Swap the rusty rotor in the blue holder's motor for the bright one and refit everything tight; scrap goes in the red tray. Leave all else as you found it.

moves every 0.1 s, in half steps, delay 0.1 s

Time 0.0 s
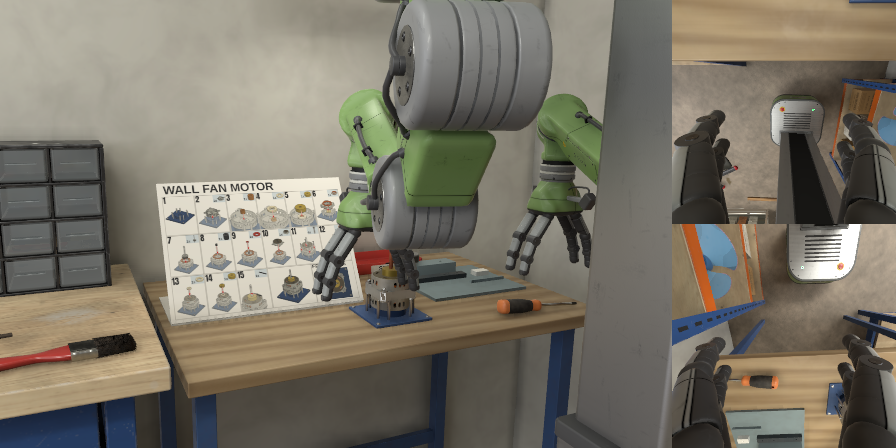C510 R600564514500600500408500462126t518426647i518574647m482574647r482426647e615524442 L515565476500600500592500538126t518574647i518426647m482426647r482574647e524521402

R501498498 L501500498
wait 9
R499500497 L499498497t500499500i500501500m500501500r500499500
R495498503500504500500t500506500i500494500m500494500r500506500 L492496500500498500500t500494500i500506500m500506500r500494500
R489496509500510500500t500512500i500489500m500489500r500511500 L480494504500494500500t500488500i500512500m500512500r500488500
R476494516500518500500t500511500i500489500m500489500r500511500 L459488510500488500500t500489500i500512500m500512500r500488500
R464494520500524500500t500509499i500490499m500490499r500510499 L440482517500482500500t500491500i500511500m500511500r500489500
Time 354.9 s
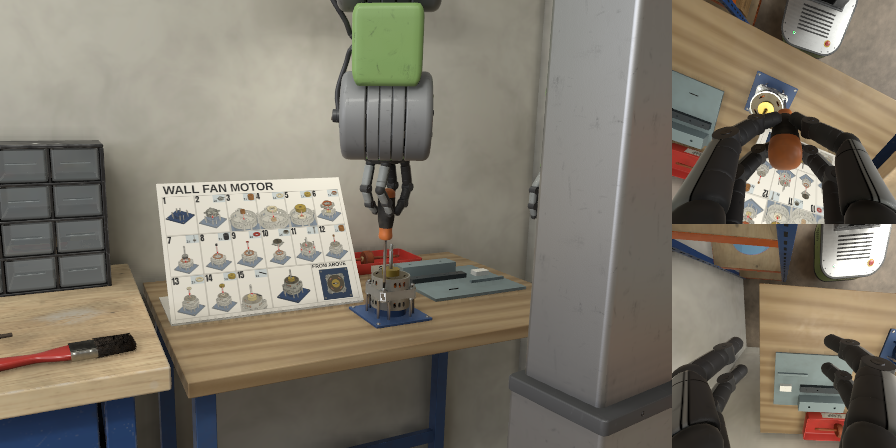C510 R625551575500600500413499451091t518447646i518553647m482553647r482447647e608509503 L527545541500600500418500442007t519513645i518490646m482490646r482512646e520500466

L500504496500614500500i504517492m504517492r504479490
L500504496500614500500i504517492m504517492r504479490e500476496
L500504496500614500500i504517492m504517492r504479490
L498504495500616500500i504517492m504517492r504479490
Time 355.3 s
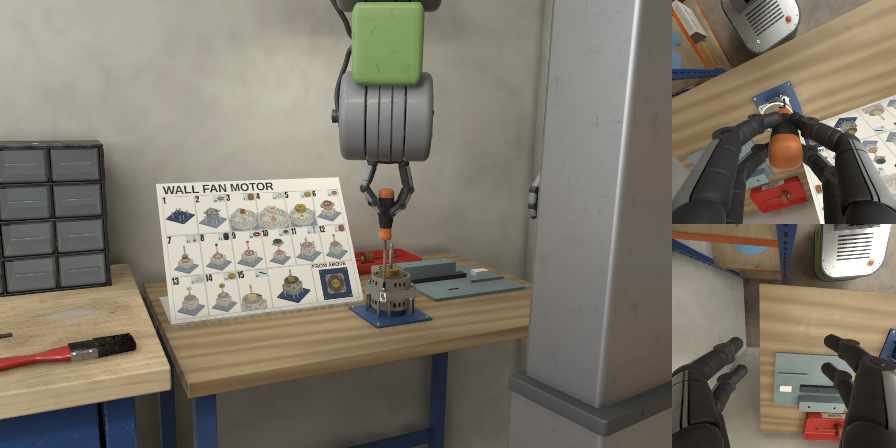C510 R625551575500600500413499451091t518447646i518553647m482553647r482447647e608509503 L527545541500600500402500521007t519513645i518490646m482490646r482512646e520495465

L498504495500616500500i504517492m504517492r504479490
L498504495500614500500i504517492m504517492r504479490
L497504496500614500500i504517492m504517492r504479490
L498504495500614500500i504517492m504517492r504479490e500498500
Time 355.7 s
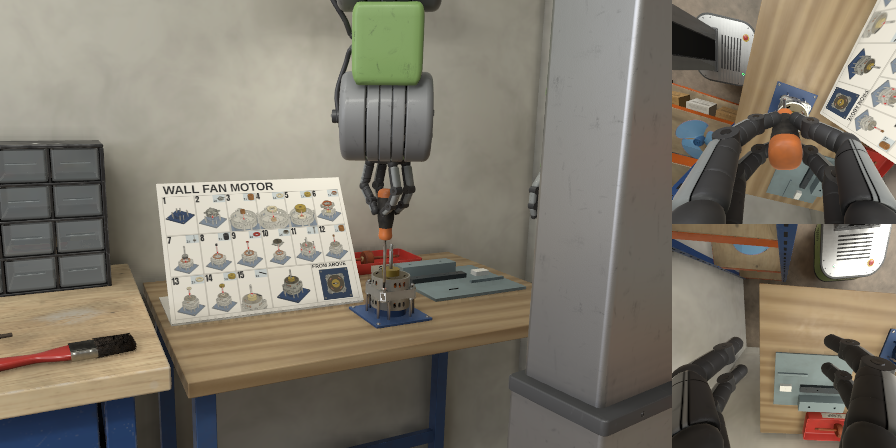C510 R625551575500600500413499451091t518447646i518553647m482553647r482447647e608509503 L527545541500600500450500587007t519513645i518490646m482490646r482512646e520492464

L498504495500614500500i504517492m504517492r504479490
Re501498503 L500504496500614500500i504517492m504517492r504479490e501506503
L499504497500616500500i504517492m504517492r504479490
L497504496500614500500i504517492m504517492r504479490
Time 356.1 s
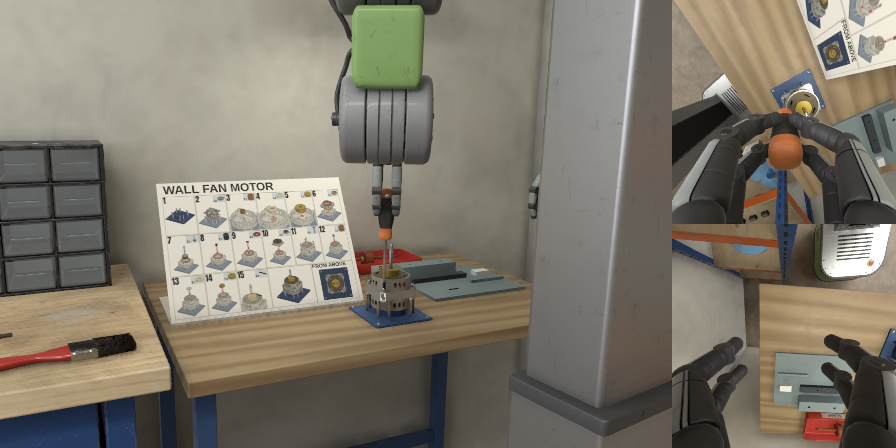C510 R625551575500600500413499451091t518447646i518553647m482553647r482447647e608509503 L527545541500600500530500595007t519513645i518490646m482490646r482512646e520492464

L497504496500614500500i504517492m504517492r504479490
L497504496500614500500i504517492m504517492r504479490
L499504497500614500500i504517492m504517492r504479490
L500504496500616500500i504517492m504517492r504479490
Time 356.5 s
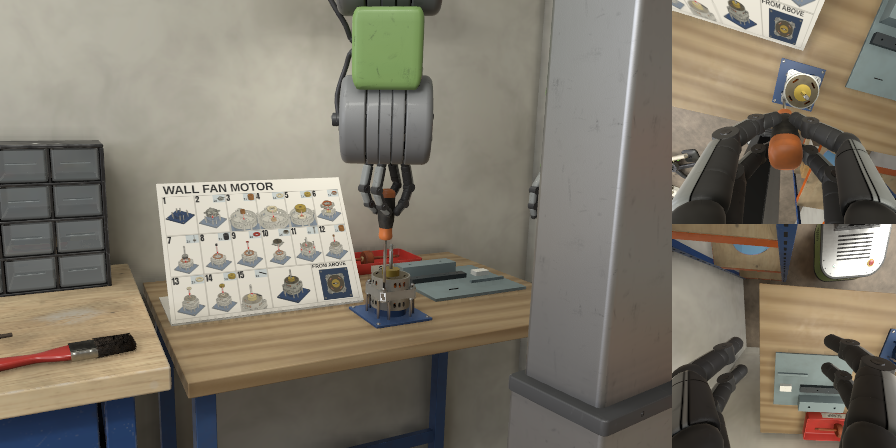C510 R625551575500600500413499451091t518447646i518553647m482553647r482447647e608509503 L527545541500600500590500543007t519513645i518490646m482490646r482512646e520488464

L500504496500616500500i504517492m504517492r504479490
L497504496500612500500i504517492m504517492r504479490
L497496496500582500500i504517492m504517492r504479490
L500488496i504517492m504517492r504479490
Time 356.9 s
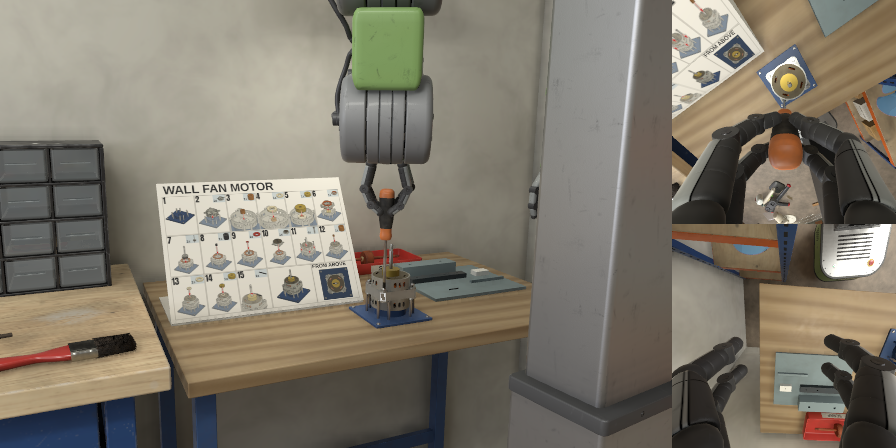C510 R625551575500600500413499451091t518447646i518553647m482553647r482447647e608509503 L527545541500600500595500470007t519513645i518490646m482490646r482512646e520485464

L500486496500476500500i504517492m504517492r504479490
L500490496500424500500i504517492m504517492r504479490
L497496496500396500500i504517492m504517492r504479490
L500498496500388500500i504517492m504517492r504479490
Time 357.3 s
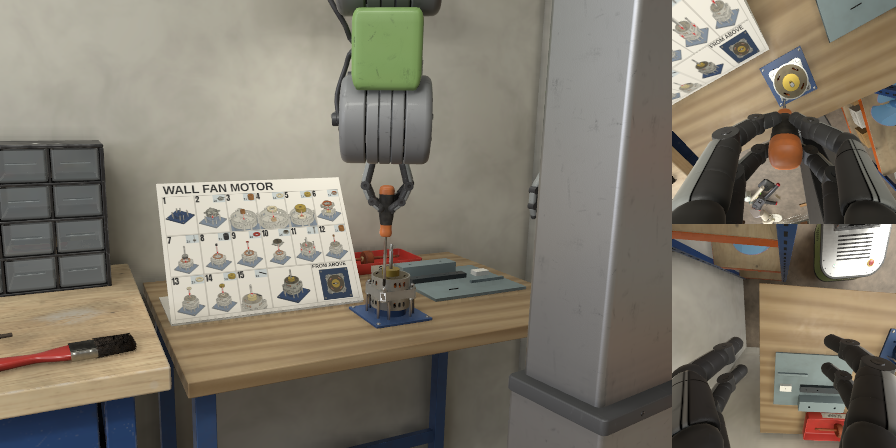C510 R625551575500600500413499451091t518447646i518553647m482553647r482447647e608509503 L527543541500600500599500513007t519513645i518490646m482490646r482512646e520487464

L500498496500388500500i504517492m504517492r504479490
L500498496500388500500i504517492m504517492r504479490
L499498497500388500500i504517492m504517492r504479490
L499498497500388500500i504517492m504517492r504479490
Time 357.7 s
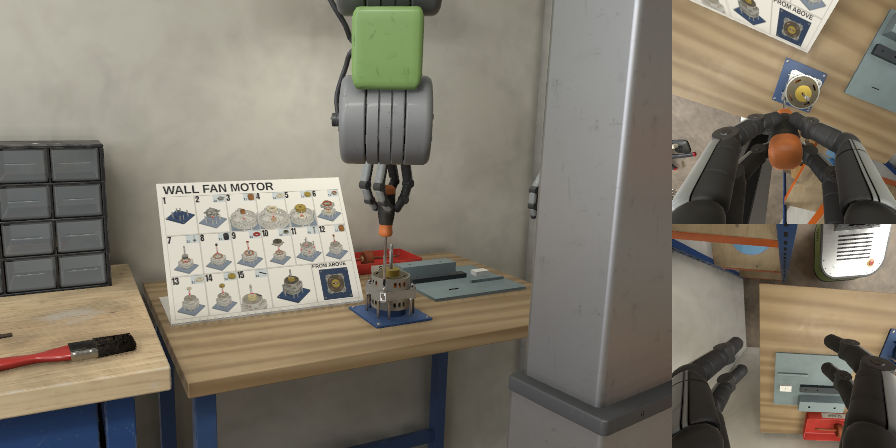C510 R625551575500600500413499451091t518447646i518553647m482553647r482447647e608509503 L527543541500600500557500582007t519513645i518490646m482490646r482512646e520492464

L499498497500388500500i504517492m504517492r504479490
L500498496499390502500i504517492m504517492r504479490
L502498496499390502500i504517492m504517492r504479490
L501498498502388501500i504517492m504517492r504479490
